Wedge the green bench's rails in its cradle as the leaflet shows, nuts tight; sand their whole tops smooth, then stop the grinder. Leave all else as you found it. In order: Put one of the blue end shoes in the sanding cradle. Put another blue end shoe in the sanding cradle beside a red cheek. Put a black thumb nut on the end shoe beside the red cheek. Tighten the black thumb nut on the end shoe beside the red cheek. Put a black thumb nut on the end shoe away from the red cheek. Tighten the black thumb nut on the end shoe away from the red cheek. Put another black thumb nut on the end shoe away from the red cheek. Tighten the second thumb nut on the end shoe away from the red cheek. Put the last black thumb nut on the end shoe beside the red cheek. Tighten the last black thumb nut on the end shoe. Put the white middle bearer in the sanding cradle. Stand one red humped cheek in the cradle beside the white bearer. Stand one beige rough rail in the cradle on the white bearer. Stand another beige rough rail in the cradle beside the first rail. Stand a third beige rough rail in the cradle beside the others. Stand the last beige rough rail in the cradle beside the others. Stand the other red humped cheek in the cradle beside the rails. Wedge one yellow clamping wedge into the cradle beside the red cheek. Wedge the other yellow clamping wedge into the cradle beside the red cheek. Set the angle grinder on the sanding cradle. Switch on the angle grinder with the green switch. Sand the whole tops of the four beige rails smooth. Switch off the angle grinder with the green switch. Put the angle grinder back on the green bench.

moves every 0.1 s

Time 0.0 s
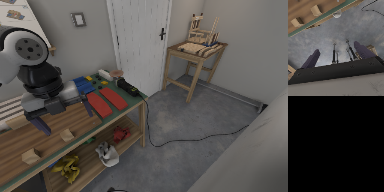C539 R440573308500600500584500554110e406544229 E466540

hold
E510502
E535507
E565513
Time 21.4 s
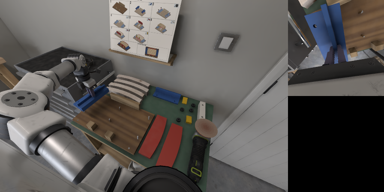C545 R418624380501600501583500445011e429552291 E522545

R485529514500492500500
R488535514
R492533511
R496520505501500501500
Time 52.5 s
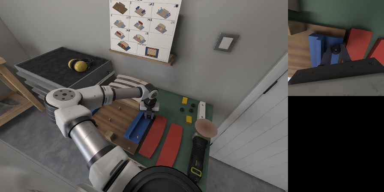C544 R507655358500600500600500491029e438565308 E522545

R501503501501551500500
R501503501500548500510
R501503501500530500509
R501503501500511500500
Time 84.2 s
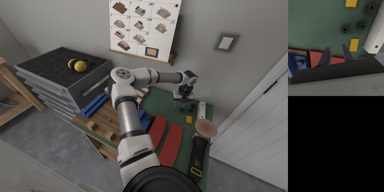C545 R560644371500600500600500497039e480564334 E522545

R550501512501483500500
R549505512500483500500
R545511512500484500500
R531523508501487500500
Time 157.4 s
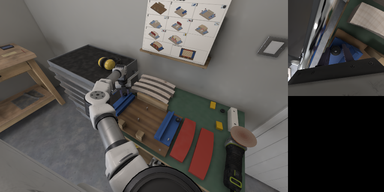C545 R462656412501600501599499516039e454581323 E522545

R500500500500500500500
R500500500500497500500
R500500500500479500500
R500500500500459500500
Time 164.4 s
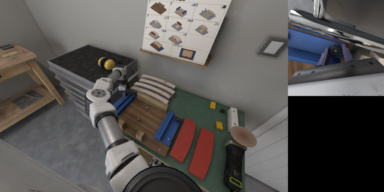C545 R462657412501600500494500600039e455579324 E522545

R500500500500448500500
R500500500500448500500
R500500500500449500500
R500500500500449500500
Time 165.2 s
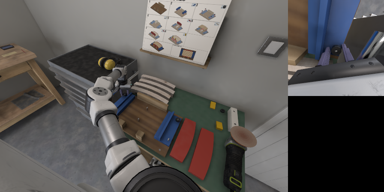C545 R462657412501600500400501506039e456577324 E522545

R500500500500449500500
R500500500500449500500
R500500500500448500500
R500500500500448500500
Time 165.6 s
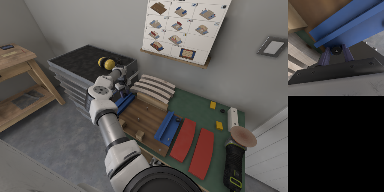C545 R462657412501600500430501428039e456576324 E522545

R500500500500452500500
R500500500500470500500
R500500500
hold
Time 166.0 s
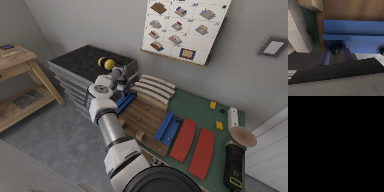C545 R462657412501600501470501405039e456575324 E522545

R499500500500500500500
R499500500500500500480
R500500500
hold
hold
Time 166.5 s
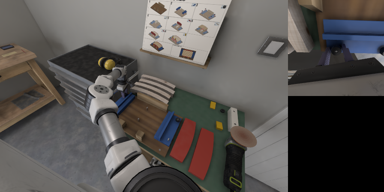C545 R462657412501600500470501405031e456575324 E522545

hold
hold
R500500501500503500500
R500500501500521500500
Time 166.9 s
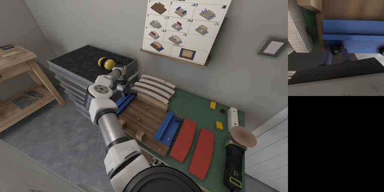C544 R462657412501600500468501405029e456575324 E522545

R500500501500541500500
R500500501500550500500
R501500501500552500500
R501501501500552500500
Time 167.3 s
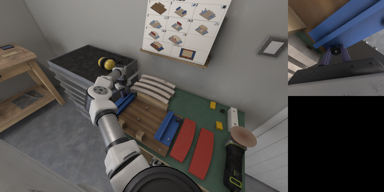C544 R462657412501600500416501445029e456576324 E522545

R501501501500552500500
R501501501500553500500
R501501501500553500500
R501501501500552499500
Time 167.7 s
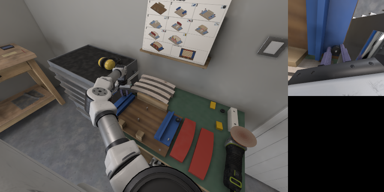C544 R462657412500600500402500519029e455578324 E522545

R501501501500552499500
R501501501500553499500
R501501501500553499500
R501501501500552500500
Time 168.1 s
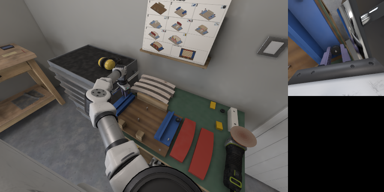C544 R462657412500600501436500577029e455579323 E522545

R501501501500552500500
R501501501500553500500
R501501501500553500500
R501501501500552500500
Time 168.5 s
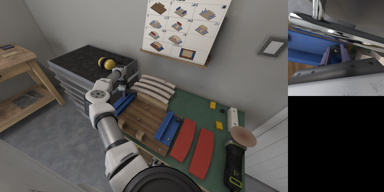C544 R462657412501600501517499599029e454580323 E522545

R501501501500552500500
R501501501500553500500
R501501501500553500500
R501501501500552500500
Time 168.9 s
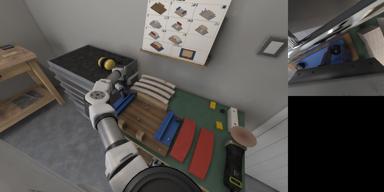C544 R462657412501600501581499559029e454581323 E522545

R501501501500549500510
R501501501500531500500
R501501502500512500500
hold
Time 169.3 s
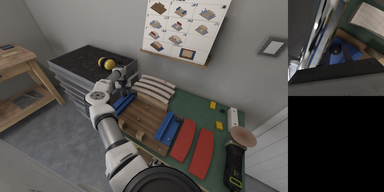C544 R462657412501600500599499517039e454582323 E522545

R500501500500497500500
R500501500500479500500
R500501500500459500500
R500501499500450500500
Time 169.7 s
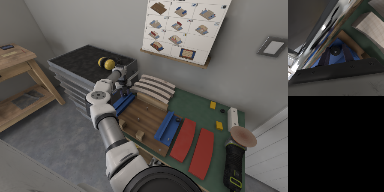C545 R462657412501600500589499546039e455581323 E522545

R500501499500449500500
R500501500500449500500e501494500
R501501500500448500500
R501501500500448500500
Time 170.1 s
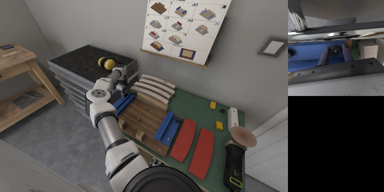C544 R462656412501600500532499595038e455579324 E522545

R499501500500448500500
R498501500500448500500
R500501501500448500500
R499501500500448500500
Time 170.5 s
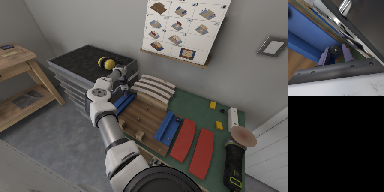C544 R462656412501600500457500590038e455578324 E522545

R499501500500449500500
R500501500500449500500
R501501501500448500500
R501501501500448500500
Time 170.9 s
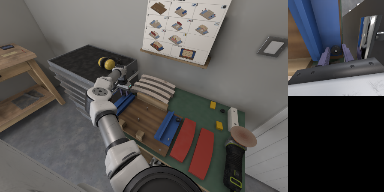C544 R462656412501600500406501534039e456577324 E522545

R501501501500449500500
R501501499500449500500
R500501499500448500500
R500501499500448500500
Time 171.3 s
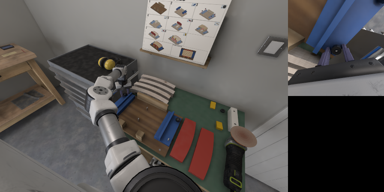C544 R462656412501600501409501459039e456576324 E522545

R501501499500448500500
R500501500500449500500
R500501500500452500500
R499501501500470500500
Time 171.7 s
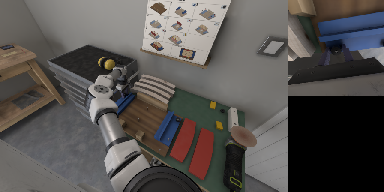C544 R462656412501600501461501408039e456575325 E522545

R499501501500489500500
hold
hold
R500501500500500500480
hold
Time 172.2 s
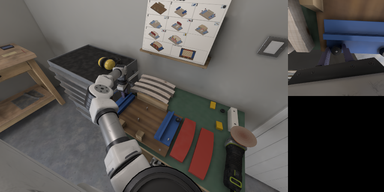C544 R462656412501600501471501404039e457575325 E522545

hold
R499501500500501500500
hold
hold
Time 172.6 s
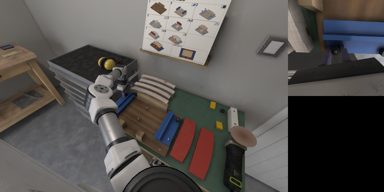C544 R462656412501600500470501404029e456574325 E522545

R500501501500504500500
R500501501500522500500
R500501501500541500500
R500502501500550500500
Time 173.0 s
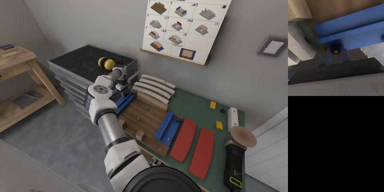C544 R462656412501600500436501423029e456575324 E522545

R500502502500550500500
R500502502500539500500
R500502502500526500500
R500502502500519500500
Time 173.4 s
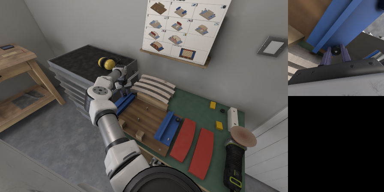C544 R462656412500600500407501464029e456576324 E522545

R501502502500518500500
R501502502500518500500
R501502502500521500500
R501502502500533500500
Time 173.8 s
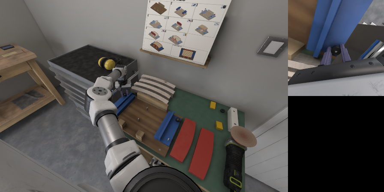C544 R462656412500600500400500493029e455577324 E522545

R501502502500545499500
R501502502500551499500
R501502502500553500500
R501502502500553500500
